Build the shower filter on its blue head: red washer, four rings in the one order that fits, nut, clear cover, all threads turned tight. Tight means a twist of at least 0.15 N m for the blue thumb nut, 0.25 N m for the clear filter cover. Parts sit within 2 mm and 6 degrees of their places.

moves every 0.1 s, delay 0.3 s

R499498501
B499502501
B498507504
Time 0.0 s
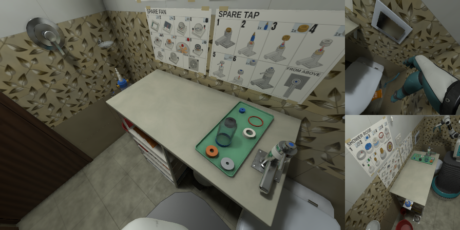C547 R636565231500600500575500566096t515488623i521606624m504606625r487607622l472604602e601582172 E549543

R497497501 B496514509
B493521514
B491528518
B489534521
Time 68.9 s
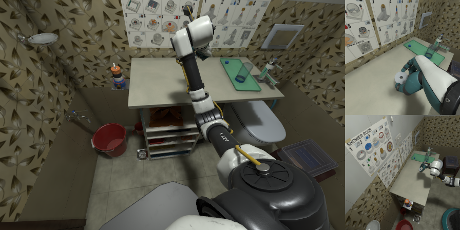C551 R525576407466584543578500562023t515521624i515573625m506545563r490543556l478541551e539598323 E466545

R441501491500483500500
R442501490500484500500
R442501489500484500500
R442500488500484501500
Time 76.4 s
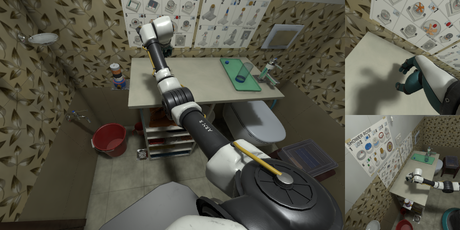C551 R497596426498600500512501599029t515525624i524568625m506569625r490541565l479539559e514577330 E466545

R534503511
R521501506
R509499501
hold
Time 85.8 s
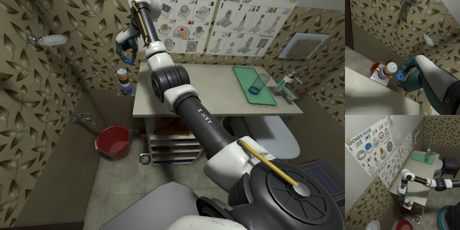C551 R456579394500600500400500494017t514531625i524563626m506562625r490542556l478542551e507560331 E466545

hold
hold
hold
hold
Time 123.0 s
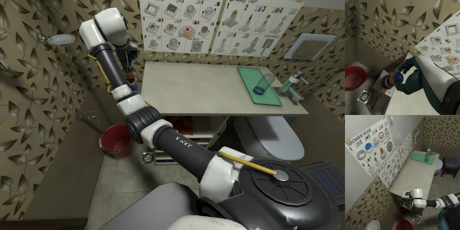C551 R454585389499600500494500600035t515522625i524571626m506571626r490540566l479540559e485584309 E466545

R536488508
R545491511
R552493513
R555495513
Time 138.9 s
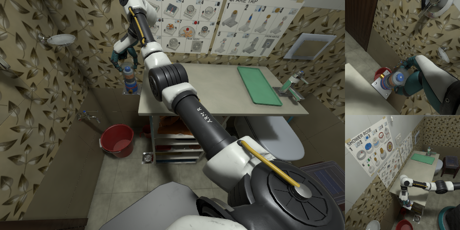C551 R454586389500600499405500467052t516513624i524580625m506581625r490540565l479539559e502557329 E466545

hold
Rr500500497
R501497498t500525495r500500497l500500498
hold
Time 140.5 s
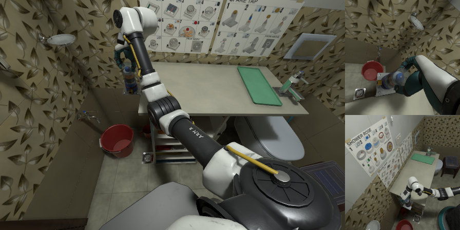C551 R454586389499600499420500560051t516514624i525580625m506580625r490542556l478541551e498585318 E466545

R501498499500551499500
R501498499500551499500
R501498499500550499500
R501498499500550499500
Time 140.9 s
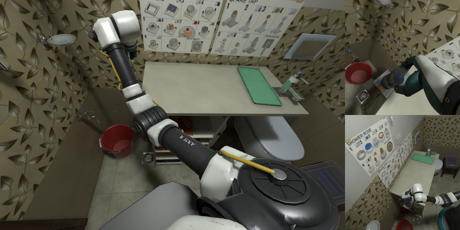C551 R454586389499600499479501598051t516514624i525579625m506580625r490542556l478541551e488586310 E466545

R501498499500550499500
R501498499500546499500
R501498499500538499500
R501497498500527500500t500515498i499493499m500493499
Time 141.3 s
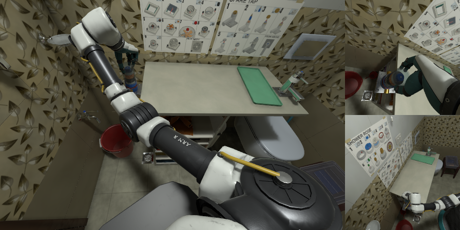C551 R454586390499600499547501588051t516513624i525579625m506579625r490542556l478541551e481576309 E466545

R502497498500512500500t500502500i500499500m500499500
R501498498500497501500t500498500i500502500m500502500
R501498498500484501500t500497500i500505500m500504500
R500498498500473500500t500494500i500509500m500509500r500499502l500499501
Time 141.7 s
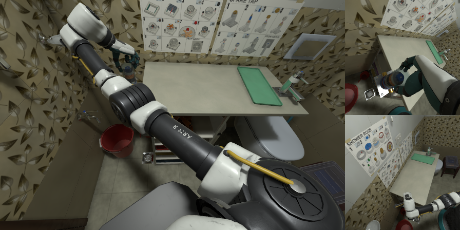C551 R454586389500600500576500564051t516513624i525579625m506579625r490542556l478541551e480564311 E466545

R500498498500462500500t499495500i499507500m500506500r500499504l500499503
R499499498500454500500t499497500
R500499499501449500500t499500500i499500500r500499506l501499506
R500499499501447500500l501499504
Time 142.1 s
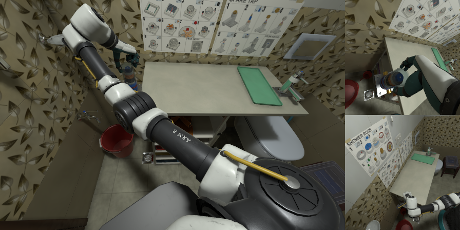C551 R454586389500600499551501586065t516506625i525587626m506587626r490541558l478540552e481574309 E466545

R500498499500445500500r500499504l500500503
R500498498500445500500r500500502l500500502
R500498498500444500500r500500502
R500499498500444500500r500500502
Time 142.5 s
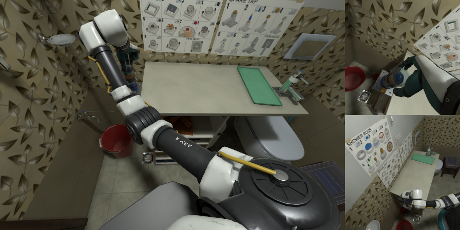C551 R454586390500600500480500598066t515506624i524587626m506587625r490540564l479539557e487586310 E466545

R500498499500444501500l501500501
R500498499499445501500t500505500i500495500m500495500
R500497498499447500500
R500497498500451500500m500495500
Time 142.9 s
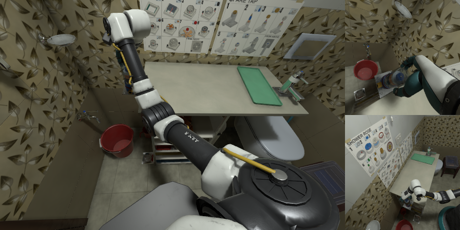C551 R454586389501600500417500556066t515506624i524587626m506587625r490540566l479539559e498584319 E466545

R500498498500459501500t500504500i500495500m500495500
R501498498499468501500t500504500i499500500m500495500
R501498498500475500500t499504500i500501500m500500499
R501498498500485500500i500497500m500497499
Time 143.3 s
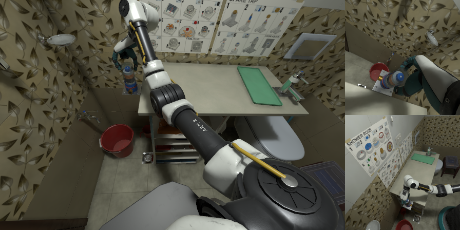C551 R454586389500600500400500491056t516511625i524582626m506582626r490540566l479539559e502569327 E466545

R501498497t500512498i500491499m500492498r500500498l500500498
R501498497500499500500t501522496i499487498m500487497r500500497
Rt501524496i499487498m500486497l500500497
Rt501524496i499486499m500485497r500500497
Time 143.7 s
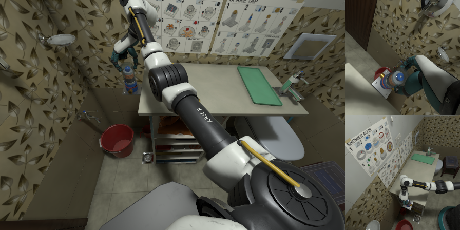C551 R454586389500600499405500468053t515513624i524581626m506581625r490540566l479539559e502557329 E466545

Rr500500497l501501498
R501497498501504500500i499486498r500500497l501501498
R501498498500512500500t502524495r500500497l500501498
R501498498500521500500
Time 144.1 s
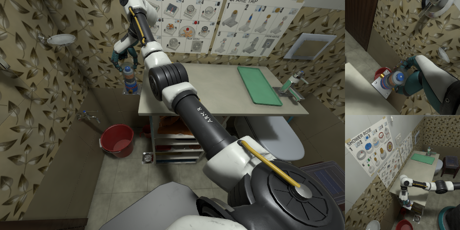C551 R454586389500600500405500467051t515514624i524580626m506580625r490540562l479540556e502557329 E466545

R501498498500529500500i498487498r500501497l500500498
R501498498500535500500
R501498498500542500500l500501498
R501498498500547499500
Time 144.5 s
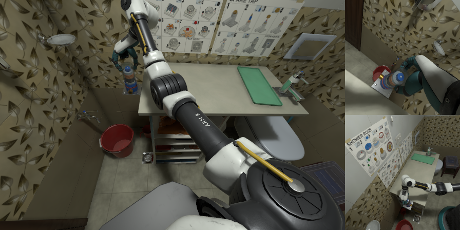C551 R454586389500600500401500487051t515514624i525580625m506580625r490540559l479541554e503566328 E466545

R500498498500550499500r499501499
R500498498500551499500
R500498498500551500500
R500498498500550499500r500501499l500500499
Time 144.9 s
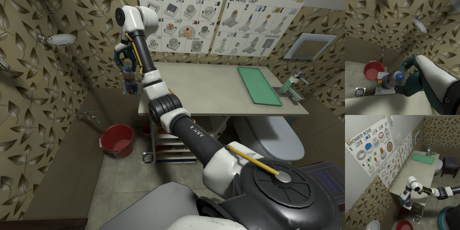C551 R454586389500600500411500545051t515514624i524580625m506580625r490541557l478541552e501582322 E466545

R501498499500550499500
R500498499500550499500
R500498499500551499500
R500498498500551499500
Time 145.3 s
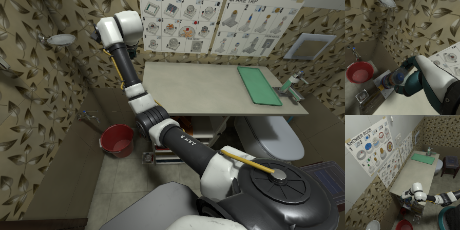C551 R454586389499600499462500592051t516514624i524580625m506580625r490542556l478542551e491587312 E466545

R500498499500550499500
R501498499500548499500
R501498499500542500500
R501497499500534500500t502521497i499490499m500490498r500501500
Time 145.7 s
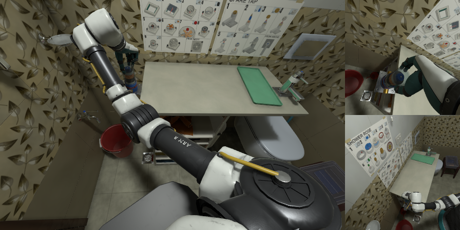C551 R454586389499600500531501595051t516514624i524580625m506579625r490542556l478542551e483581308 E466545

R501497499500519500500t501508500i499496500m500496500
R501497498500504500500t500499500i500501500m500501500r500499500
R501498498501490500500t500498500i500504500m500503500r500499500
R500498498500480500500t500496500i500506500m500505500
